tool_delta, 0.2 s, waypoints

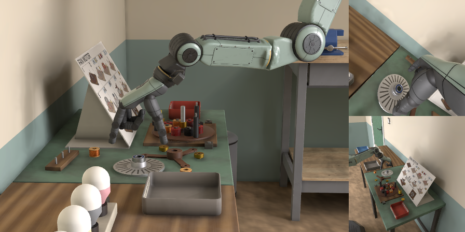R -97 428 1456, 0 100 0, -100 0 6, 81, tips 19 -11 148, 21 124 149, 7 53 96, -13 48 80. Base. Camera 511, 0 25 97, 100 1 0

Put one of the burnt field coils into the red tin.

R500500500500500500502t500498499i498501500m500499494r500500499 B500500500
